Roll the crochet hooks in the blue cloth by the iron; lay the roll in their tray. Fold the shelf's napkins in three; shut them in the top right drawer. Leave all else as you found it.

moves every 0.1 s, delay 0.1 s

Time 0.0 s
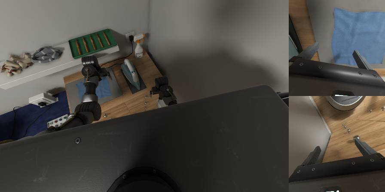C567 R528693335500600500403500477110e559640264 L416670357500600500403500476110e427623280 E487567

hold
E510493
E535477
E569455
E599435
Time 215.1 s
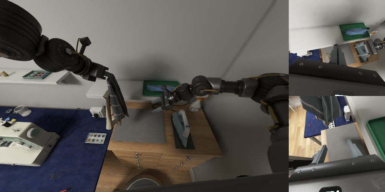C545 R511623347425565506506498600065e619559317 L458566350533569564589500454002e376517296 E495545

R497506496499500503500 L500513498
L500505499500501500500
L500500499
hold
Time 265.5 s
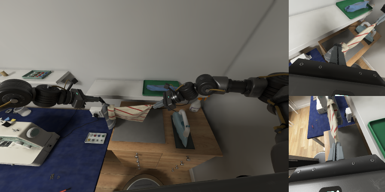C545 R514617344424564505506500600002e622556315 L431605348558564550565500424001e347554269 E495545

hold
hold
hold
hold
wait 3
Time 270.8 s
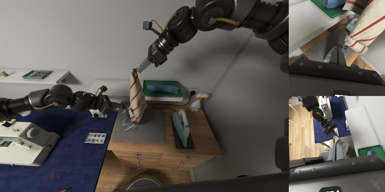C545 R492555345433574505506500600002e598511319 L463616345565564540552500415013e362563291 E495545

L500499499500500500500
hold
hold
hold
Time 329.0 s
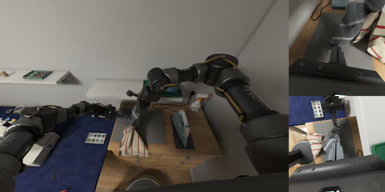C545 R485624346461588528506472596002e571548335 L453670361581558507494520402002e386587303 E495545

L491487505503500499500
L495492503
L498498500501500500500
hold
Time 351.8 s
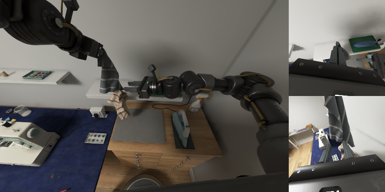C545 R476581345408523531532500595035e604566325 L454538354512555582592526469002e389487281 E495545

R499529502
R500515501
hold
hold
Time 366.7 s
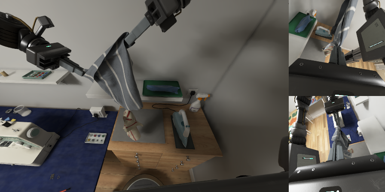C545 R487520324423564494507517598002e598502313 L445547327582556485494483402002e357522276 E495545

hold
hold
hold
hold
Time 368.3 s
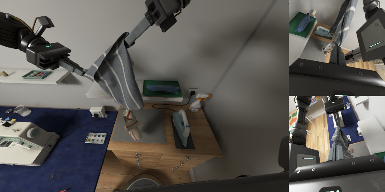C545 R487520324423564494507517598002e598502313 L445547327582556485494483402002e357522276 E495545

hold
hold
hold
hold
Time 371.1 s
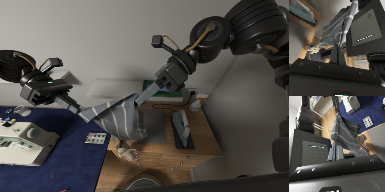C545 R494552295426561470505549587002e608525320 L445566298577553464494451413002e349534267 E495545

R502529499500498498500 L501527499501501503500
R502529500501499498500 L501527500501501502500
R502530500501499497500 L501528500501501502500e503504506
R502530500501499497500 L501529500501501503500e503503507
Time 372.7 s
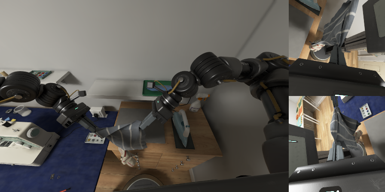C545 R496586295434568468505547588002e604543326 L447599298570561463495453412002e352542277 E495545

hold
hold
hold
hold
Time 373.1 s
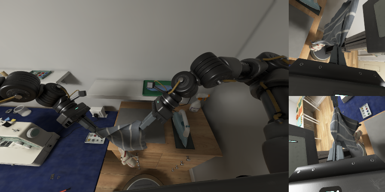C545 R496586295434568468505547588002e604544326 L447599298570561463495453412002e352542277 E495545

hold
hold
hold
hold
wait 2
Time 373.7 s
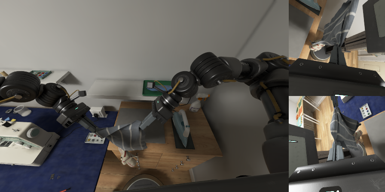C545 R496586295434568468505547588002e604544326 L447599298570561463495453412002e352542277 E495545

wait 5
R500501500 L500501500
R500506500e501502499 L500506500e500505500
R500513500e501510499 L500513500e499512500
R500520500e501519500 L500520500e500520499
R500526500e500525500 L500526500e500525500
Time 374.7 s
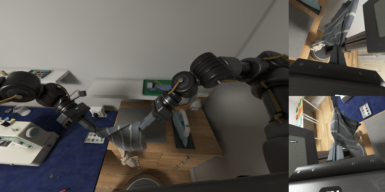C545 R496586295434568468505547588002e604544326 L447599298570561463495453412002e352543277 E495545

R501529500e500528500 L500529500e500527501
R501527500e500527500 L500527500e500525500
R500524500e500525500 L500524500e500523500
R500523500e500523500 L500523500e500523500
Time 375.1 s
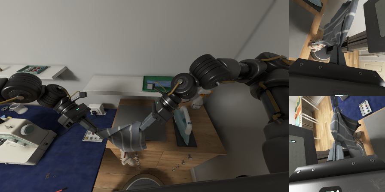C545 R496588295434568468505547588002e604544326 L447601298570561463495453412002e352543277 E495545

R500522500e500522500 L500522500e500523499
R500522500e500523500 L500523499e499523499
R500523500e500523500 L500523499e499524499
R501520500e501521499 L500520500e499522499
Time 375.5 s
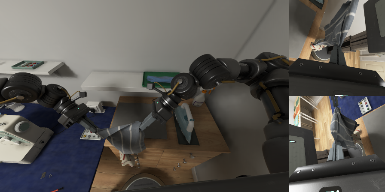C545 R496588295434568468505547588002e604544326 L447601298570561463495453412002e352543277 E495545

R501513500e501515499 L500513500e499517498
hold
R500501499
L500500500
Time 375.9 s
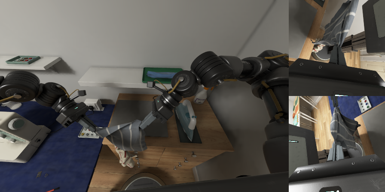C545 R496585295434568468505547588002e604542325 L447598298570561463495453412002e352541277 E495545

hold
hold
hold
hold
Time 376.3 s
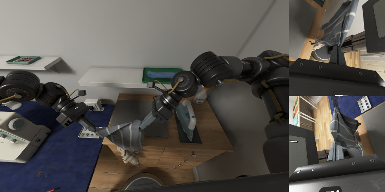C545 R496586295434568468505547588002e604542326 L447599298570561463495453412002e352542277 E495545

hold
hold
hold
hold
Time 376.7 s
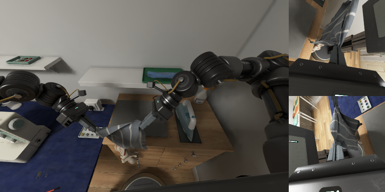C545 R496586295434568468505547588002e604542326 L447599298570561463495453412002e352542277 E495545

hold
hold
hold
hold
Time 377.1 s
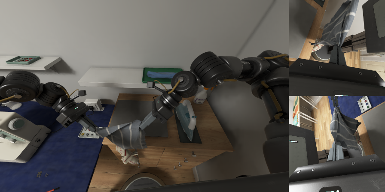C545 R496586295434568468505547588002e604542326 L447599298570561463495453412002e352542277 E495545

hold
hold
hold
hold
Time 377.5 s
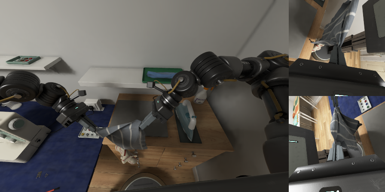C545 R496586295434568468505547588002e604542326 L447599298570561463495453412002e352542277 E495545

hold
hold
hold
hold
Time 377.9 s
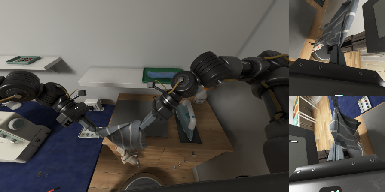C545 R496586295434568468505547588002e604542326 L447599298570561463495453412002e352542277 E495545

hold
hold
hold
hold
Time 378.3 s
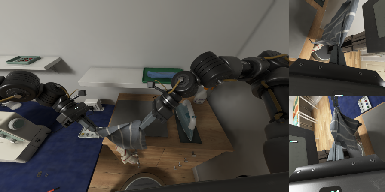C545 R496586295434568468505547588002e604542326 L447599298570561463495453412002e352542277 E495545

hold
hold
hold
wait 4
R496500505502500500500 L495500505502500500500
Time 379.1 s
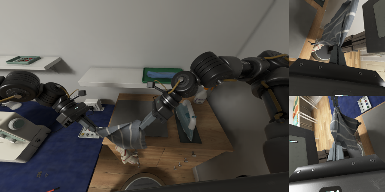C545 R496586295434568468505547588002e604542326 L447599298570561463495453412002e352542277 E495545

R491500511504500499500 L490501511504500500500
R486500517506500499500 L486501516506500500500
R483501521507500499500 L484501520508500500500
R485501524508500499500 L485501521509501501500
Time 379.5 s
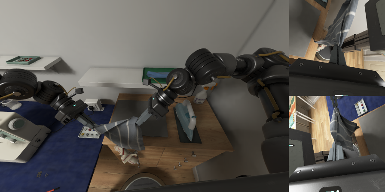C545 R491586301435571473506540591002e598540328 L442599304570564468494460408002e352541276 E495545

R489501525509500499500 L488501522509501501500
R494502524509500499500 L494503522508500501500
R498505525509500498500 L497504521508500501500
R499509525509500498500 L499508520509500501500
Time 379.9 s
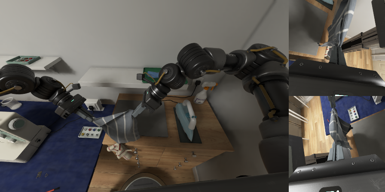C545 R488587312436575482506528596002e594538329 L438600313569568475494471404002e353540277 E495545

R500512525508500498500 L499511521509500501500
R500515525508500499500 L499515520508500501500
R500517526508500499500 L500516520508500501500e504502508
R501519526508500498500 L501517520509500501500e503503507
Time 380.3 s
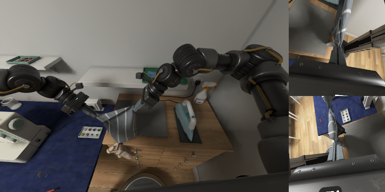C545 R487592321438578490506518598002e593539330 L438605321568571482494482402002e354541280 E495545

R502518525509500498500 L501516520509500501500e503504507
R502517523509500498500 L501515518508500501500
R503516523509500498500 L501514518508500501500
R504516522509500498500 L503514518508500501500
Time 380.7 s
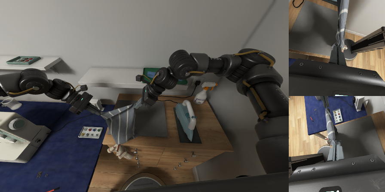C545 R488601333441580500506504600002e591543331 L438613330567574492494495400002e356544284 E495545

R506516523509500498500 L505514518508500501500
R507517522509500497500e500502500 L507514517508500501500
R508518522509501497500 L507515517508500501500
R509517521509501498500 L508514517508500501500
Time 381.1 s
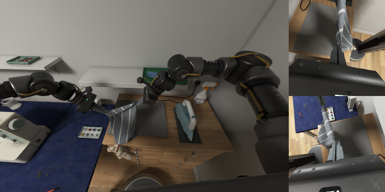C545 R491607342444582511506491599002e591544331 L441618337566575500494506400002e359546287 E495545

R510517521509500498500 L509514517508500501500
R511518520509500498500 L510514516508499501500e506506509
R511517519508500498500 L511513515507499501500e508507509
R510514515507501498500 L509511512506500500500e505506508
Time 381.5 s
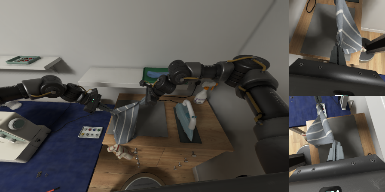C545 R494615350446582520506480598002e592548331 L444624343565575508494515401002e361549290 E495545

R507510511505501499500 L507509508504500500500
R503505505503500499500 L503504504503500500500
hold
R500499500501500500500
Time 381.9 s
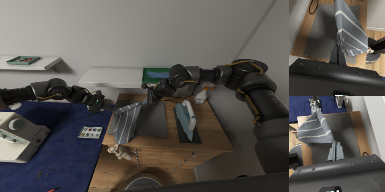C545 R497619354447581525506474596002e594551330 L447627346565575512494521402002e363552293 E495545

hold
hold
R500500499
L500499501
hold
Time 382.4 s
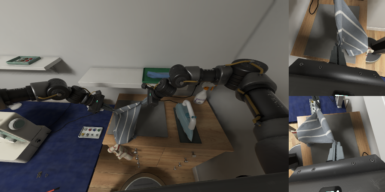C545 R497619354447581525506474596002e594551330 L447627346565575512494521402002e363552293 E495545

hold
L500499500
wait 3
R500504503501500499500 L500503502501500500500
R500509506503500499500 L501508504503500500500
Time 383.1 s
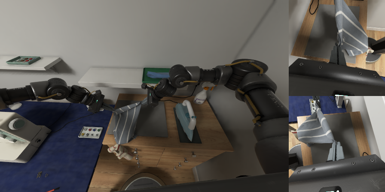C545 R497619354448581526506473596002e594551331 L447627347565575512494521403002e363552293 E495545

R500515510505501499500 L501512507505499501500
R501518513506501498500 L501514509506499501500
R501519513507501498500 L500515511506500501500
R501519514507501497500 L500516511506500501500
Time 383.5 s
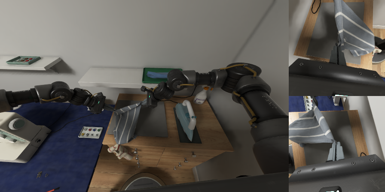C545 R497625358450580531506467594002e592555331 L447632350565574517494528404002e364554294 E495545

R501519514507501497500 L501515512507499501500
R501519515507501498500 L501515512507499501500
R501519515507501498500 L501514513507499501500
R502518515507501497500 L501514513506499501500
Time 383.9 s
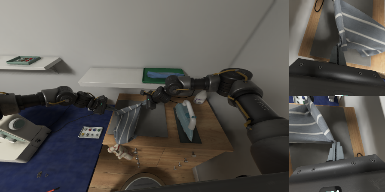C545 R497634365453578541506457590002e590562331 L447639356563573526494537407002e366560295 E495545

R502517515507501498500 L501513514506500501500
R502517516507501498500 L501514514506500501500
R502518516507501498500 L501514514506499501500
R502517516507501498500 L502514515506499501500
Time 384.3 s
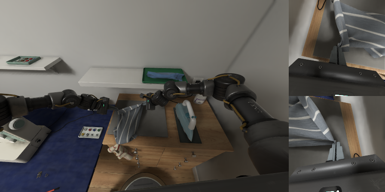C545 R498641371456576548505449586002e588566331 L448644361562572531494544410002e368564297 E495545

R503518517507501499500 L502513516506499502500
R504517517508501499500 L503512516506499502500
R504515518508501499500 L504511517505498502500
R503512519508501498500 L504510518505498501500
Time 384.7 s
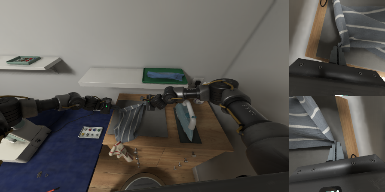C545 R499649379459571557505439579002e587574330 L449651368560570539494552415002e372569300 E495545

R503511519507501498500 L504508519505498501500
R503509520506501499500 L503506520505498502500
R504508521505501499500 L503505521505498503500
R505506521505501499500 L504504521504499502500
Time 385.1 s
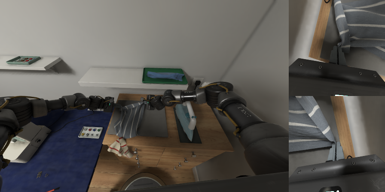C545 R501653388461567564504432574002e584577330 L450654377557569545495557418002e378573303 E495545

R504504518504500500500 L504502518503499502500
R503502514503500500500 L502501514503499502500
L501500507502499501500
R500499502
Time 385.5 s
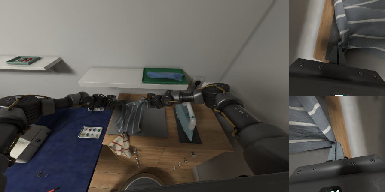C545 R502654393462564566504429571002e583578329 L451654383555569548495560420002e381574305 E495545

hold
hold
hold
hold
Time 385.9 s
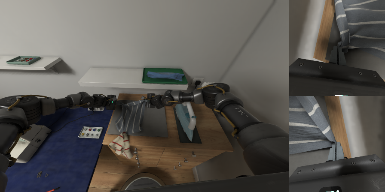C545 R502654394462564566504429571002e583578330 L452654383555568548495560420002e382574306 E495545

hold
R500499500
hold
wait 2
R501501501 L500503504
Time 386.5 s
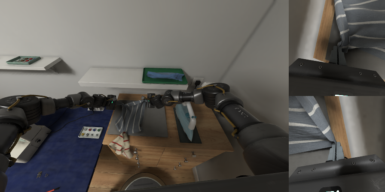C545 R502654394462564566504429571002e583578330 L452654383555568548495560420002e381574306 E495545

R502503502 L499505507500500500510
R502504503 L499506508500500500504
R501503503500500500509 L499505507500500500506
R500502501 L499504505
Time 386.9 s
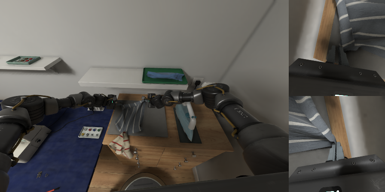C545 R502655395462564566504429571002e583579330 L451656385555568548495560420012e383575306 E495545

R500501500500500500518 L499501502500500500519
hold
L500499500
hold
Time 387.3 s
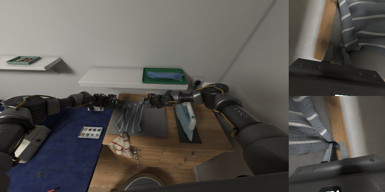C545 R502656395462564566504429571020e582579330 L451657386555569548495560420025e385576307 E495545

R500500500500500500504 L500500501500500500505
hold
hold
hold
L499493498499498501495
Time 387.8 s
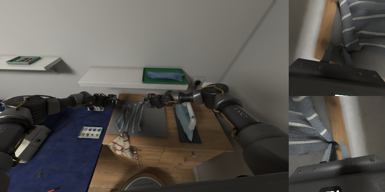C545 R502656395462564566504429571024e582579329 L451657387555569548495560420030e385576307 E495545

R501500501 L498487496498495502500
R501501502 L497482494496493503494
R501502502 L497484490495492503500
R500502502 L500489488494492503494
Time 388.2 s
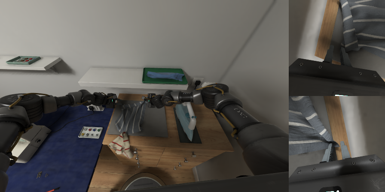C545 R503656395462564566504429571024e582580329 L450652385549572549499557418022e382570307 E495545

R500501502 L503497486494492503500e500489502
R500501502 L508501484495493502494e503491504
R501501502 L512502482495494502500e505497504
L514503483496495502497e506499504
